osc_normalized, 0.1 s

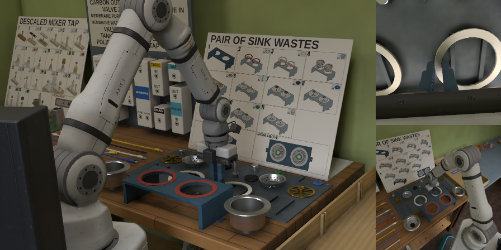R 497 -209 22, 1 -1 -100, -40 -92 0, 12. Camera -828 -525 618, 92 27 -29, 27 -96 -5

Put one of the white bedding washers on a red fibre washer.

[0.003, 0.003, 0.089, 0.000, 0.000, 0.000, 0.85]
